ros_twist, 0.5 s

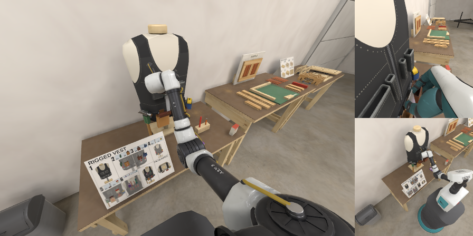R 675 -253 461, 62 3 -79, 7 -100 2, 10, tips 16 29 124, 15 64 126, 7 45 63, -10 43 56, -22 42 51. Base. Head -25 39. Camera 75 -39 802, 70 -33 -64, -42 -91 0

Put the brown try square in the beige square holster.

twist: {linear: {x: 0.009, y: 0.002, z: 0.002}, angular: {x: 0.00, y: -0.05, z: -0.01}}
gripper: {position: 0.000}
thumb: {thumb_x: -0.004, thumb_y: 0.000, thumb_z: -0.001}
index: {index_x: 0.000, index_y: 0.000, index_z: 0.000}
middle: {middle_x: 0.000, middle_y: 0.000, middle_z: 0.000}
ring: {ring_x: 0.000, ring_y: 0.000, ring_z: 0.000}
little: {little_x: 0.000, little_y: 0.000, little_z: 0.000}
cmd_vel: {linear: {x: 0.000, y: 0.000}, angular: {z: 0.000}}
head: {pan: 0.00, tilt: 0.00}
